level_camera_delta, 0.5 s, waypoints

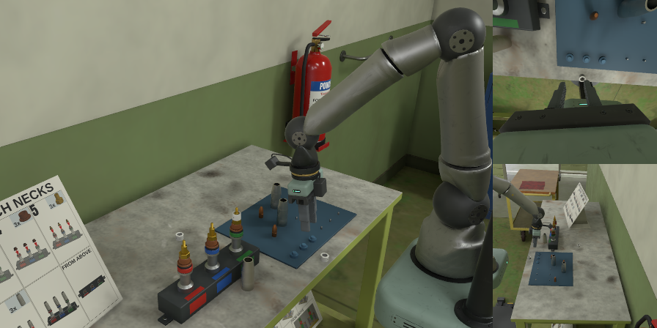R 164 596 965, 14 99 -7, 46 0 89, 35. Base. Camera 1525, 1 42 91, 100 -2 0

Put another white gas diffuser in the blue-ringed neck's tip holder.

R546571500499490498500 B500499500
